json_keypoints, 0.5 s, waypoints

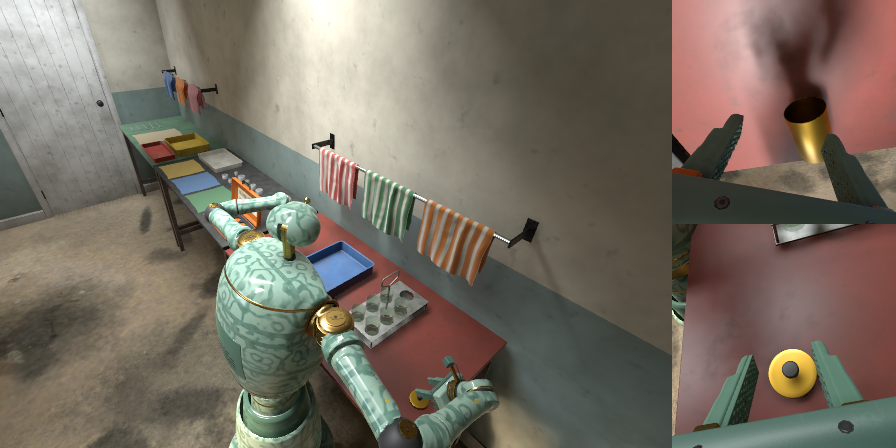R 304 -439 89, 0 71 -71, 100 0 0, 50. L 311 489 115, -23 8 -97, -45 -89 4, 73. Base. Camera -307 -724 1084, 53 64 -55, 78 -63 2
{"right": {"points": [304.3, -524.0, 174.0, 269.0, -439.3, 89.2, 338.8, -439.2, 88.9]}, "left": {"points": [339.2, 480.3, 231.2, 290.6, 448.1, 116.5, 332.3, 530.7, 113.0]}, "base": [0.0, 0.0, 0.000]}

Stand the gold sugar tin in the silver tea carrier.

{"left": {"points": [357.9, 478.0, 197.9, 285.9, 435.2, 98.9, 301.5, 532.3, 94.5]}, "base": [0.2, 0.0, 0.000]}
